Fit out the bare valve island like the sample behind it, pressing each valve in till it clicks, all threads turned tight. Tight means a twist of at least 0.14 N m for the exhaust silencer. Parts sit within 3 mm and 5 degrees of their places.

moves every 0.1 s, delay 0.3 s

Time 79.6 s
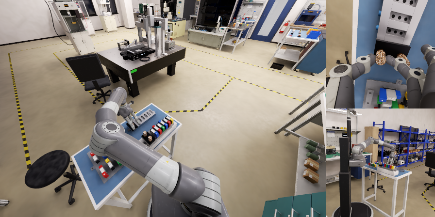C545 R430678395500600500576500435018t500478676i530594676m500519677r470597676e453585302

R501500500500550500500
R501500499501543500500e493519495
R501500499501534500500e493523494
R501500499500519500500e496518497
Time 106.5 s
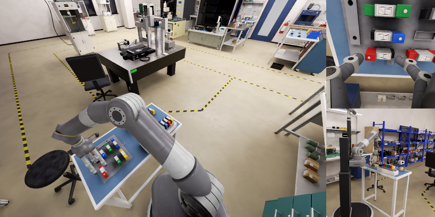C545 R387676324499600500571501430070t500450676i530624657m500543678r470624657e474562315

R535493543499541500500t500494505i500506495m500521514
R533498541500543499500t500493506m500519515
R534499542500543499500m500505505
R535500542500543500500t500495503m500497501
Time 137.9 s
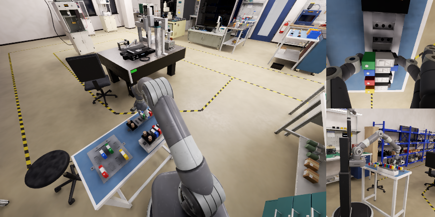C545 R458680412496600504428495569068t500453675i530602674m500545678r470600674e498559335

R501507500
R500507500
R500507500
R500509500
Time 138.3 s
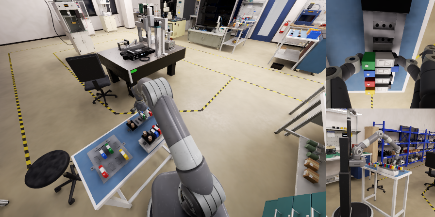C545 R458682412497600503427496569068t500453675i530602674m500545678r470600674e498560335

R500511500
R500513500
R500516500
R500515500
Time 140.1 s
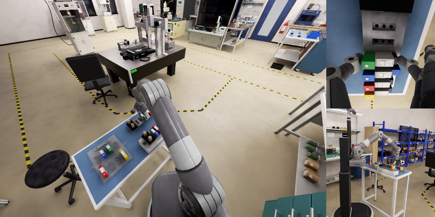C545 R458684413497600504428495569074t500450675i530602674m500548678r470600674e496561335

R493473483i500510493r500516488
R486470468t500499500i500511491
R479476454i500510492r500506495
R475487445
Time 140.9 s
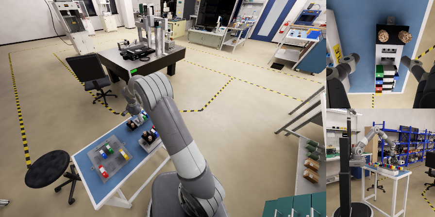C545 R448670390497600504428495569093t500441675i530622659m500557678r470622659e496547320

R473500441i500503497
R473500441i500504496
R473500441499501500500
R473499441i500505496
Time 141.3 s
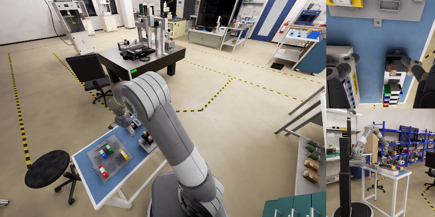C545 R436669363497600504428495569093t500441675i530621660m500557678r470624657e493540306

R473500441i500503497
R474501441i500503497
R474502442i500501499
R475503445e489502475
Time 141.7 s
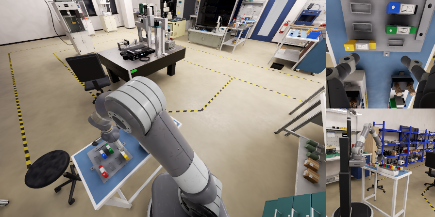C545 R423669336497600504428495570093t500441675i530623658m500557678r470624657e490537294

R478507452
R483510462
R490514476
R495515489
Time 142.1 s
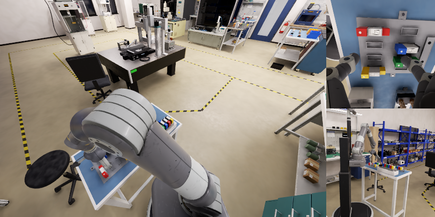C545 R413670314497600504428495570093t500441675i530625657m500557678r470624657e485537283

R498509497
R500503499500500501500
hold
hold
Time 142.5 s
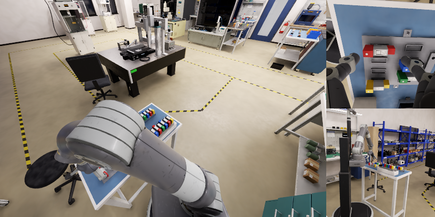C545 R408676302497600504428496570093t500441675i530625657m500557678r470624657e480540279

R500505501
R501511501499499500500
R501517501
R500520501
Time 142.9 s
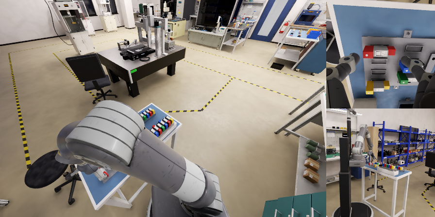C545 R408677302496600504428495570093t500441675i530625657m500557678r470624657e480540279

R500519500
R500514500
R501508499
hold
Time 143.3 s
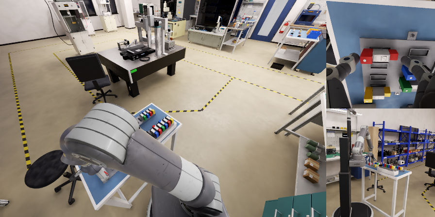C545 R408684302497600503428496569093t500441675i530625657m500557678r470624657e476543281

hold
hold
R500500501t500505500m500495500
R500501501
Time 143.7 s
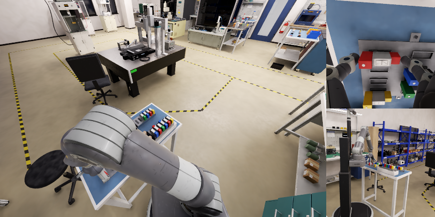C545 R408687302497600503428495569093t500441675i530625657m500557678r470624657e474545281

R500501500m500495500
Rt500505500m500495500
Rt500507500i500499501m500488499r500499501
R500498500t500525497i500494505m500462492r500495505
R500490500t500541491i500493506m500440480r500493506
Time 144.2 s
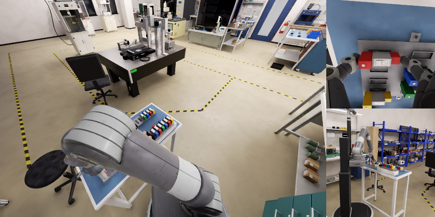C545 R408688302496600503428495569086t500444675i530625657m500554678r470624657e474545281

R500479500t500547488i500493506m500435475r500493506
R501464501t500548487i500492506m500434473r500491507
R503453505i500492506r500493505
R509454522i500492506
R516463540i500492505r500498502
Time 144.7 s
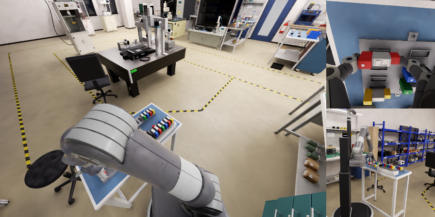C545 R408683302496600503428495569080t500446676i530619662m500550677r470617664e476543281

R522477553i500492505
R524488558
R524496559i500493504r500499501
R524499560i500494503r500496502
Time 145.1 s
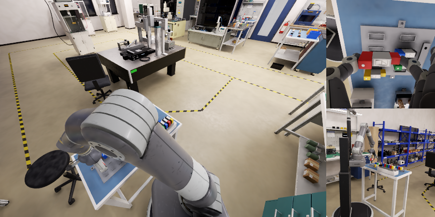C545 R411664312496600503428495569080t500447675i530610669m500550677r470607671e488535282

R525500560
R525499559i500496502r500498501e502505521
R524499559501500500500i500496502r500497502
R524500559r500496502
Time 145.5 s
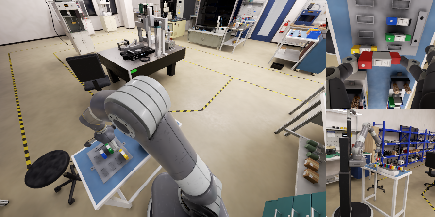C545 R422661338496600503428496569080t500447675i530601674m500550677r470607671e492535292

R525500560r500497501
R525500560
R524501559i500498500r500498501
R523504558r500496502
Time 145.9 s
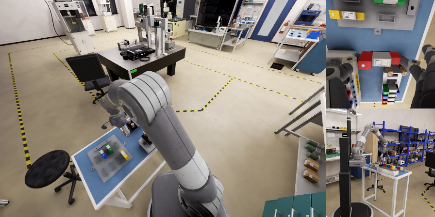C545 R433662364496600503428495569080t500447675i530597676m500550677r470602673e494538303

R523511556
R521519550
R514528534
R507533518r500498501
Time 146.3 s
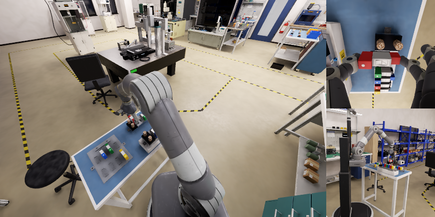C545 R444663391497600503428496569080t500447675i530594676m500550677r470599675e495545317

R502529506
R500521501
R500510499
hold
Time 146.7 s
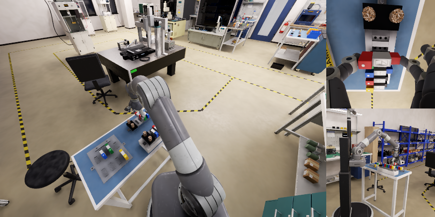C545 R451674407497600502428496569080t500447676i530594676m500550677r470597676e495556330

hold
hold
R500500500
R500501500
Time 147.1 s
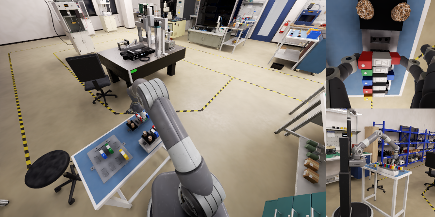C545 R451680407497600503428495569080t500447676i530594676m500550677r470596676e494559331

R501503501500499500500
R501505501
R500507500
R500508500
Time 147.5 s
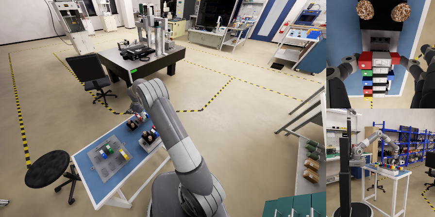C545 R451680407496600503427495569080t500447676i530594676m500550677r470596676e494559331

R500508500
R500511500
R500514501
R500514500
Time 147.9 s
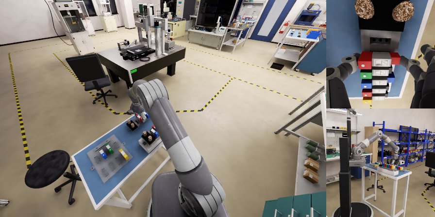C545 R451683408496600504427495568080t500447676i530594676m500550677r470596676e493560333

R500514500
R500511500
R500501500
R500497500
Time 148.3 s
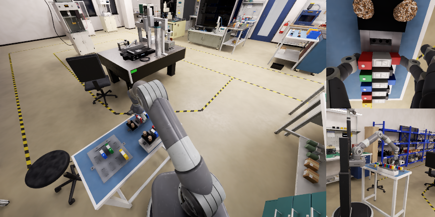C545 R451685408497600503427495568080t500447675i530594676m500550677r470595676e493561334

R500497500
hold
hold
R500498500t500525496m500463492
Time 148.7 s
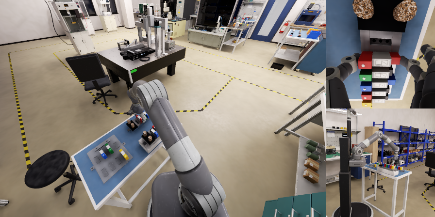C545 R451684407497600503427496568080t500447676i530594676m500550677r470595676e493561333

R500499500t500501500m500500501
Rt500499500m500501500
R500500500t500498500m500502500
R500500500t500497500m500503499
R500499500t500492501i500509496m500510500r500508496
Rt500487500i500516491m500512500r500517490
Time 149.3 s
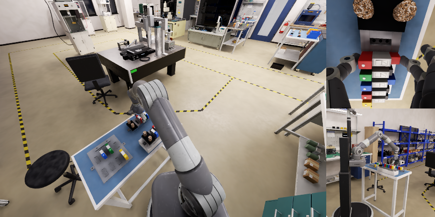C545 R451684408496600503427495568085t500444676i530594676m500553678r470595676e493561333

R501501500i500517491m500508500r500521487
Rt500494499i500516490m500503500r500519487
Rt500500499i500513491r500514490
Rt500503500i500512491r500508493
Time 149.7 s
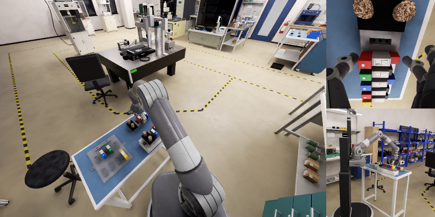C545 R451684408496600503427495568103t500436676i530605671m500562678r470606671e493561333

Rt500503500r500504496
R500498500t500503500i500505496m500495500r500502498
R500491500t500510500m500488500
R499481499t500511500
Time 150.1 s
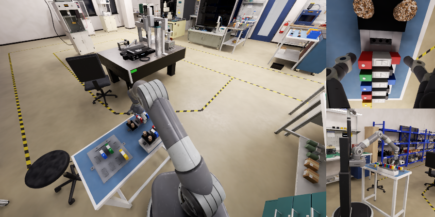C545 R451684408496600503427495568107t500433676i530622660m500564678r470621660e493561333

R495469492t500510500m500494500
R489462483t500500501m500494500
R479467470499500500500t500513500i500497502m500473497r500501499
R470479457499500499500t500499500i500500499m500499500r500503497e489483471
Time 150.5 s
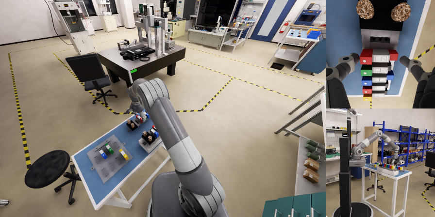C545 R451679407496600503427495568088t500442676i530625657m500553678r470621660e494559331

R465489451t500502500i500501499e484487470
R463495449499500499500t500500499m500511501r500505496
R464498449498500499500t500500499m500506501
R465500450
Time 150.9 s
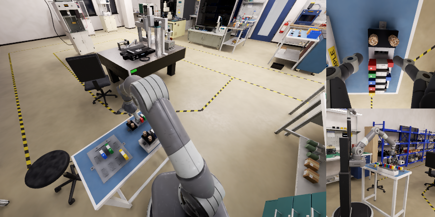C545 R440666392496600503427495568071t500447676i530623658m500541677r470620661e493549321

R464500449499500499500t500499500m500502500
R464500448499500499500
R464501449499500499500
R465502450499500499500
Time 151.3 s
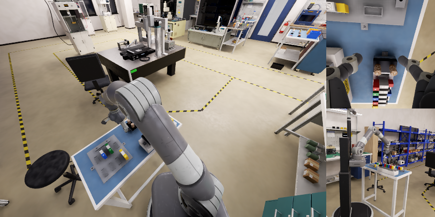C545 R424665369498600502427497569081t500447675i530625657m500551678r470625657e487546309

R465504451
R467506454
R474512461499500500500
R481517471
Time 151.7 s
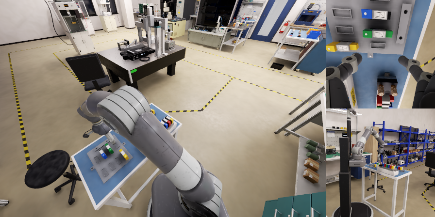C545 R408666346500600501427499569082t500446676i530625657m500551678r470625657e480546300

R488518484
R496517494
R500510499
hold
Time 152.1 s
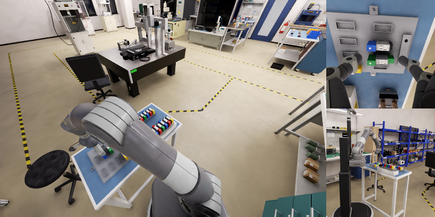C545 R397672331500600500427500569082t500446676i530625657m500551678r470625657e473550293

hold
hold
R500506500
R501512500
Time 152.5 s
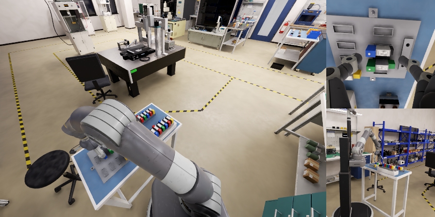C545 R396676330500600500427500569082t500446676i530625657m500551678r470625657e471552294

R501519500
R500522500
R500520500
R500515500
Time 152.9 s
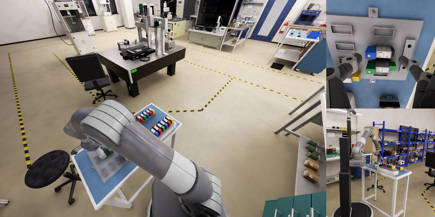C545 R397679330500600500427500569082t500446676i530625657m500551678r470625657e470553294

R500508500
hold
hold
hold
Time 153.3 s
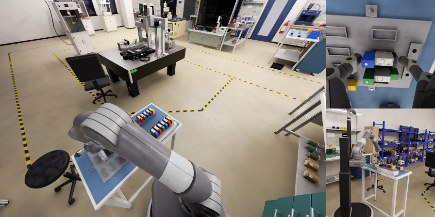C545 R397688330500600500427500569082t500446676i530625657m500551678r470625657e467557296

R501500500
Rt500505500m500496500
R500500500m500495500
R500501500t500505500m500495500
Rt500505500m500495500
R500501500t500501500m500499500
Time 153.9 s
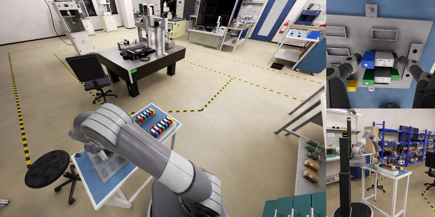C545 R397688330500600500427500569081t500446676i530625657m500551678r470625657e467557296

R500500500t500516498i500497503m500475496r500497503
R500498500t500532493i500493506m500452485r500494505
R501490500t500545486i500493506m500436471r500493506
R501478500i500492506r500493506
R501463501t500546484i500492506m500436469r500492506
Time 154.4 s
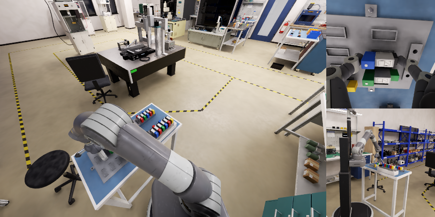C545 R396688330500600500427500569072t500451676i530624657m500546678r470625657e466558296

R503453505i500492506r500492506
R514455520i500492505r500492506e519481498
R526464536500500499500t500545485i500492505m500435469r500492505e520484506
R533477547i500492505
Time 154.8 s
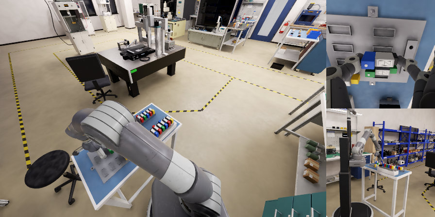C545 R397679330499600500427500569068t500453675i530615665m500545678r470616664e470553294

R536488552i500492505r500497502
R537496552r500496502
R537499552
R537500553
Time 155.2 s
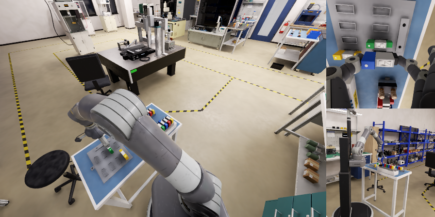C545 R406663344500600500427500569068t500454675i530606671m500545678r470606671e479545297

R538500553r500497502
R538501553r500496502
R537504552
R535511550r500499500
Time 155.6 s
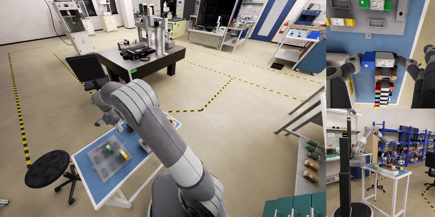C545 R423662368500600500427500569068t500454675i530600675m500545678r470602673e486545307

R532519545r500499500
R522528531r500498501
R512533517
R504529506r500497501
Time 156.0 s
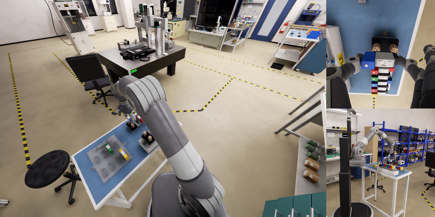C545 R440664391500600499427500569068t500454675i530600675m500545678r470598675e491550320

R501521501
R500510499
hold
hold
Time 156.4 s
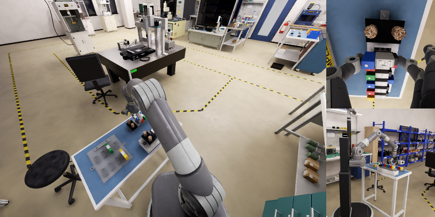C545 R447677400500600499427501569068t500454675i530600675m500545678r470596676e491558328

hold
R500502500
R501505500
R501507500
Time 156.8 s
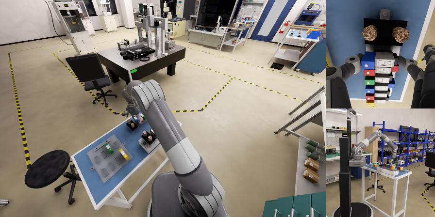C545 R446680400500600500427500569068t500454675i530600675m500545678r470595676e490559329

R500508500
R500508500
R500509500
R500512500
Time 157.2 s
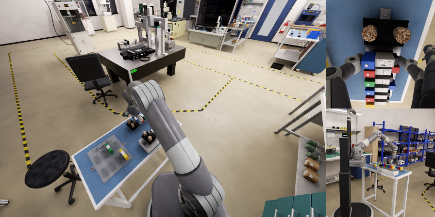C545 R447682400500600500427500569068t500454675i530600675m500545678r470595676e490559329

R500514500500500500500
R500516500
R500517500
R500506500
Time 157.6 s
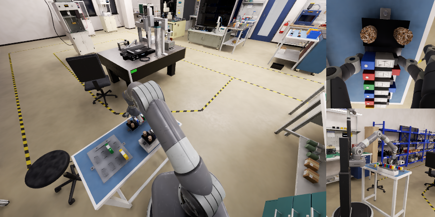C545 R446684401500600500427500569068t500453675i530600675m500545677r470595676e489561330

R500498500
R501497500
hold
R500497500
